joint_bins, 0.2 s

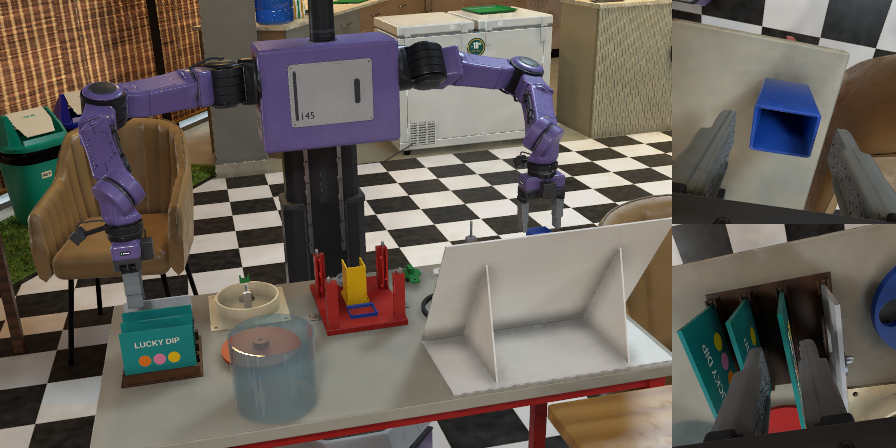R joints 93 70 71 83 -63 -83 -53, 525 -473 132, 5 0 -100, -100 1 -5, 26. L joints 124 109 38 122 -82 -94 48, 335 439 96, 0 0 -100, 2 100 0, 72. Torso joints 784. Base. Camera 1896 -327 770, -92 17 -36, 20 98 -5

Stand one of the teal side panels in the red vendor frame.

128 128 128 128 128 128 128 70 128 124 118 123 120 141 124 195 128 128 128 128
